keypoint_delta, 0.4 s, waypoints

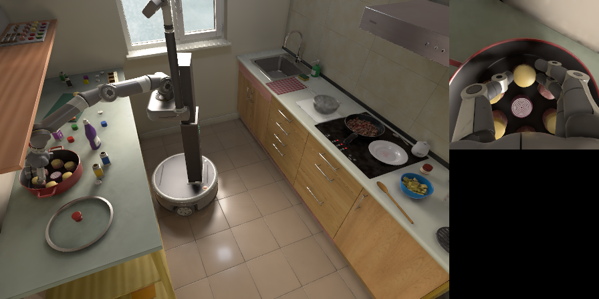R -992 1061 904, -34 91 -25, -68 -5 73, 45, tips 0 -34 176, 30 29 177, 0 34 178, -30 100 174. Base. Camera 1122, 0 68 73, 100 0 0

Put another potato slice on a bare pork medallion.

R501505500489500510509501489t500503500i500500500m500494499r500500500 B500500500
